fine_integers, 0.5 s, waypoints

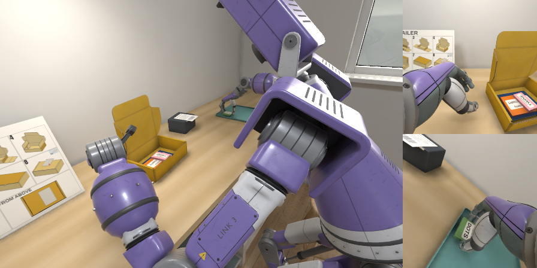R 522 -600 30, 4 0 -100, 100 -2 4, 50, tips 15 12 124, 21 77 125, 4 77 125, -13 76 121. L 566 212 141, 16 -56 -81, -99 -9 -13, 32, tips 15 -23 124, 24 -70 125, 6 -70 125, -10 -40 66. Base. Camera 55 566 516, 44 -77 -45, -88 -48 -4
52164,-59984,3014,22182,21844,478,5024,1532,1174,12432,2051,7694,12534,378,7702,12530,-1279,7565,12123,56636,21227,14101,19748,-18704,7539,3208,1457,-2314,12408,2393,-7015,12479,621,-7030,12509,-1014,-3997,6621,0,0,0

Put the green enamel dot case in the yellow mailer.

52437,-56029,9732,22186,21833,496,3567,1527,2801,12228,2029,6872,12431,401,7212,12428,-1260,7326,12084,56631,21236,14100,19748,-18704,7541,3221,1489,-2298,12375,2395,-7009,12481,625,-7090,12505,-1016,-3997,6631,-5,14,-1
